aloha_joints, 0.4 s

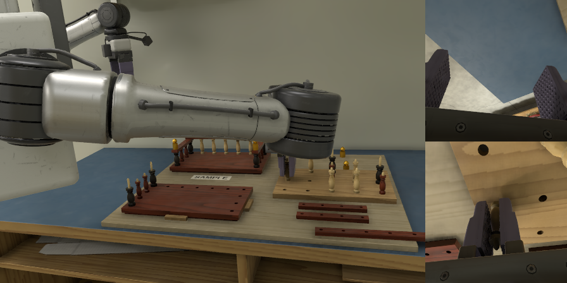R joints 78 21 -87 83 79 -87 17, 573 -69 51, 0 0 -100, 71 -71 0, 11. L joints 153 85 -127 129 110 -106 46, 321 404 293, 0 0 -100, 0 -100 0, 94. Torso joints 262. Base. Camera 24 -777 379, 43 86 -26, 88 -46 -8
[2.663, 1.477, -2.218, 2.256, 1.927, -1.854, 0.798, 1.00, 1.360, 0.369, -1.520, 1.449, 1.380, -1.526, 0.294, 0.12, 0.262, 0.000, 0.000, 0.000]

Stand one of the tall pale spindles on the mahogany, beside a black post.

[2.663, 1.477, -2.218, 2.256, 1.927, -1.854, 0.798, 1.00, 1.390, 0.376, -1.499, 1.476, 1.404, -1.564, 0.309, 0.00, 0.262, 0.000, 0.000, -0.001]
